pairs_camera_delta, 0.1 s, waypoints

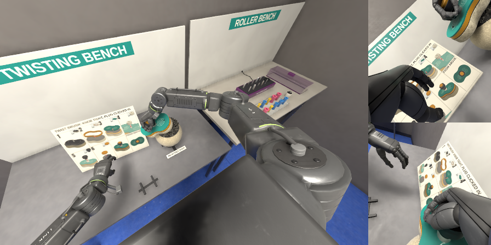R -174 38 640, 12 80 58, -98 -1 22, 0, tips 15 44 101, 18 52 103, 3 47 102, -10 57 99, -22 61 92. L -345 207 596, -17 24 96, 16 96 -21, 41, tips 12 -12 104, 20 -66 106, 5 -67 105, -8 -34 55, -18 -33 50. Base. Head -31 52. Camera 789, 0 -62 -79

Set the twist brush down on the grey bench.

R: position x=+32 y=-14 z=+2 rotation rx=+0.3 ry=-0.8 rz=+1.0 grip=+1 thumb thumb_x=-3 thumb_y=+23 thumb_z=-14 index index_x=+0 index_y=-6 index_z=-2 middle middle_x=+0 middle_y=-5 middle_z=-2 ring ring_x=+1 ring_y=-5 ring_z=-1 little little_x=+2 little_y=-2 little_z=+0 | L: position x=+1 y=-1 z=+1 rotation rx=-0.1 ry=-0.1 rz=+0.1 grip=+1 index index_x=+0 index_y=+0 index_z=+0 middle middle_x=-1 middle_y=+0 middle_z=+0 ring ring_x=+0 ring_y=+0 ring_z=+0 little little_x=+0 little_y=+0 little_z=-1 | base forward=+0 left=+0 turn_left=+0.0 | head pan=+0.1 tilt=+0.0
